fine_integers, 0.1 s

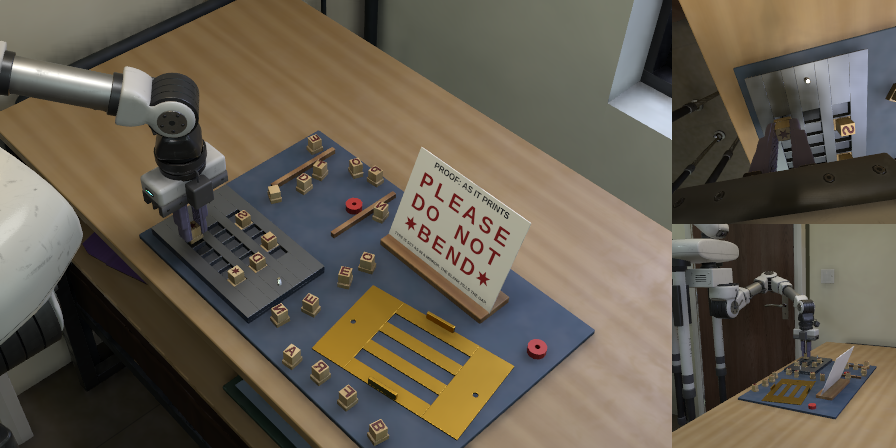R 599 92 52, 0 -1 -100, 98 -20 0, 16. Base. Camera -46 -636 1036, 56 41 -72, 59 -81 0
59859,9229,5155,24318,19831,-83,1582,0,0,0

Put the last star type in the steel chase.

59859,9229,4855,24321,19833,-85,0,17,-2,-3
